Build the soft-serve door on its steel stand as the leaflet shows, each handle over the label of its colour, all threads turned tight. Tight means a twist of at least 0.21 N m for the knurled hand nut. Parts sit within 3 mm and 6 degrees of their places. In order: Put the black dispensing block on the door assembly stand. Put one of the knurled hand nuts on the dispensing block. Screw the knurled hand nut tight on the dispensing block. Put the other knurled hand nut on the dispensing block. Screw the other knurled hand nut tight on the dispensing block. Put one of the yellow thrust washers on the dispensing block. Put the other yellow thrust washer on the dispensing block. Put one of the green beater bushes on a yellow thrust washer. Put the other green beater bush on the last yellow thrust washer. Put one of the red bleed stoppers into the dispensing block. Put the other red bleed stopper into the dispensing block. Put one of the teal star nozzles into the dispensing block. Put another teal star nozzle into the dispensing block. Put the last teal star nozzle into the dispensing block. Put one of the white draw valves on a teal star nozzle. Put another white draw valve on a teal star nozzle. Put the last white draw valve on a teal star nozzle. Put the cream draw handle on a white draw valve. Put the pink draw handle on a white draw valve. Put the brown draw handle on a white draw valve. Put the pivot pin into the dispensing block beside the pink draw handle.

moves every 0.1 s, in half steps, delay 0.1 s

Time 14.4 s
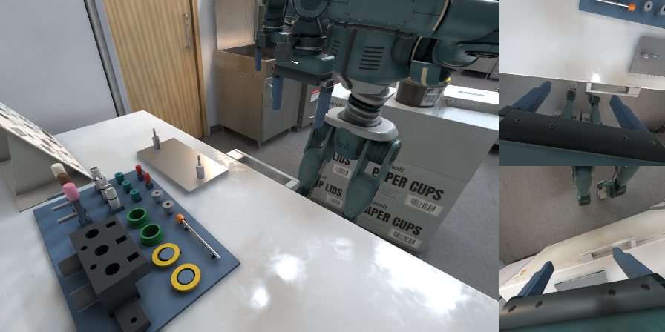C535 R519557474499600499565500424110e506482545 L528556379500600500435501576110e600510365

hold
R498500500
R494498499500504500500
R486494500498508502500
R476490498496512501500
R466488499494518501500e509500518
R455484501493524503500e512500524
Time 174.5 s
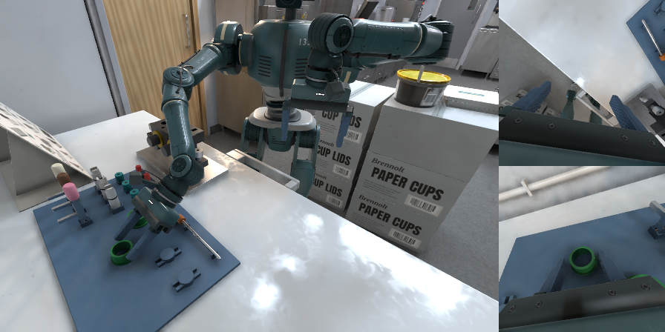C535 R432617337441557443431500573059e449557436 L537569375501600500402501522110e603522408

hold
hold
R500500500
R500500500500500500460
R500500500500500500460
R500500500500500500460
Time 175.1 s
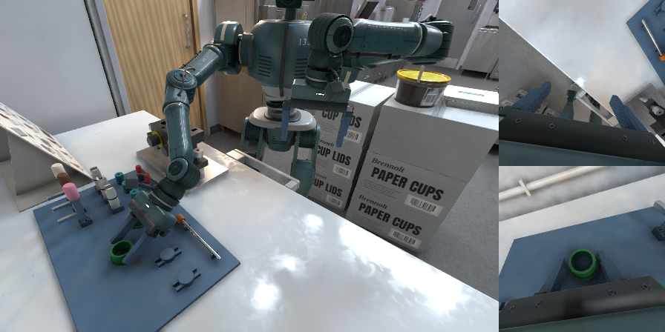C535 R431618336441557443431500572059e451559435 L537569375501600500402501522110e603522408

R500500500500500500460
R500500500500500500490
R500500500500500500490
R500500500500500500490
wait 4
R500476500503500496500
R502452500506498491500
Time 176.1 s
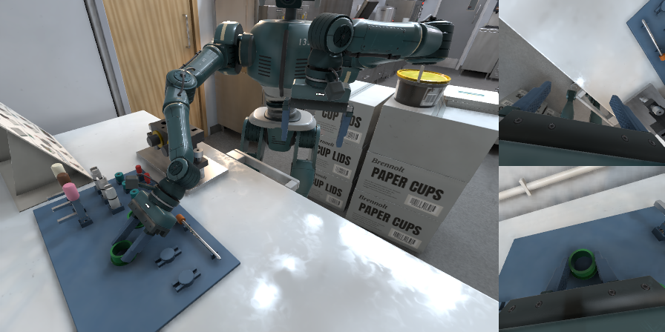C535 R431618336441557443431500572045e451559435 L537569375501600500402501522110e603522408

R501448504511494481500
R504458513516492474500 L500500500
R504470525517490470500
R505482535517490468500
R503490545519490469500
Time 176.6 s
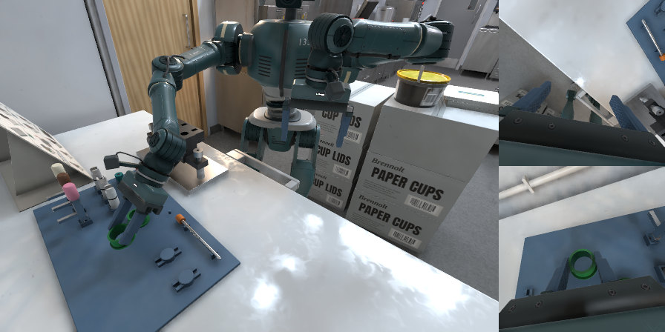C535 R432607339456573447427506568045e440549439 L537569374501600500402501522110e603522408

R501496555519490469500
R503498559517490470500
R502500563519490469500
R502500563519490469500
R502500563519490469500
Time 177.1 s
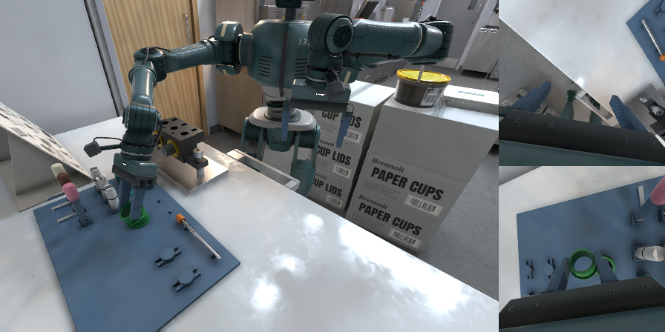C535 R433605353485590458424517563045e426547449 L537569375501600500402501522110e603522408

R502500563519490469500
R502500565519490469500
R502500565519490469500
R502498563521490469500
R502496563521490471500
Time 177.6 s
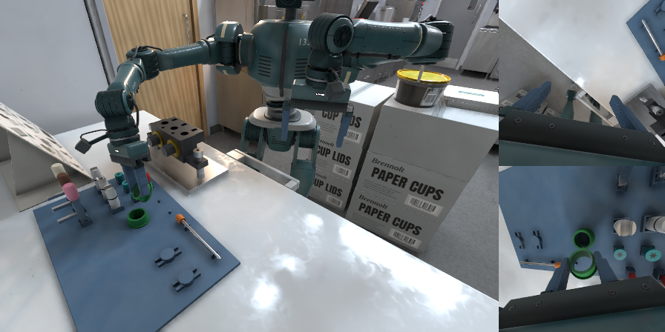C535 R434604371517595475425529559045e417548460 L537569375501600500402501522110e603522408

R502498565519490469500
R502496565519490469500
R502494563519490469500e488504522
R502494563519490471500
R500494563519490471500
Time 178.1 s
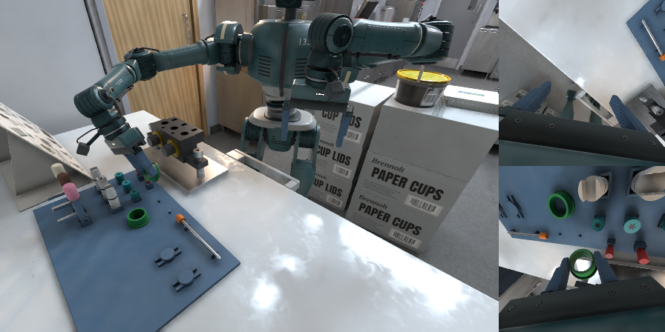C535 R434603389546588494429541558045e412550467 L537569375501600500402501522110e603522408

R500494563519490471500
R501490557517490470500
R501492543514492478500
R500496528508496487500
R500498514505498495500
